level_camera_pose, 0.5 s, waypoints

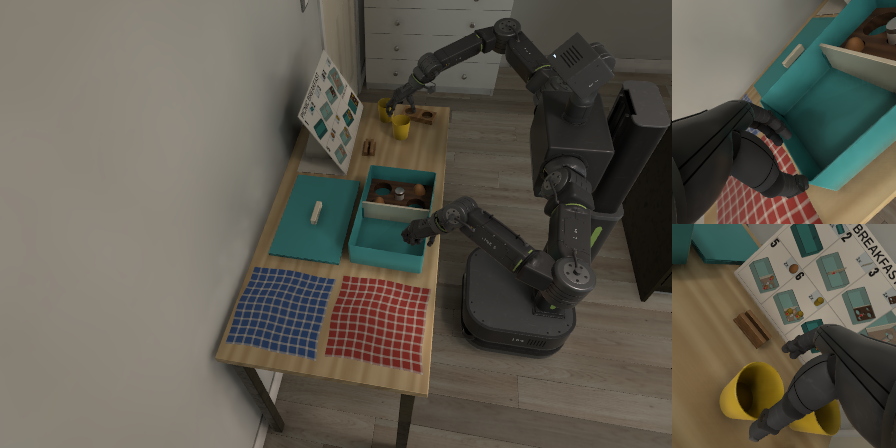R 169 1109 1442, 0 100 0, -100 0 -10, 81, tips 13 -9 104, 20 86 105, 5 88 106, -8 33 55, -18 33 50. L 162 1083 805, 0 100 0, 94 0 -34, 44, tips 13 -11 105, 20 -68 105, 6 -68 105, -9 -34 55, -18 -33 49. Base. Camera 1229, -6 77 63, 100 7 0
R542777610500600500400500490081t500500500i500500500m500500500r500500500l500500500 L541771451500600500594500466044t500500500i500500500m500500500r500500500l500500500 B500500500

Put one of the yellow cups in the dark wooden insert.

R542789610500600500400500490069t500508501i500496500m500495500 L540771451500600500594500466044l500500499
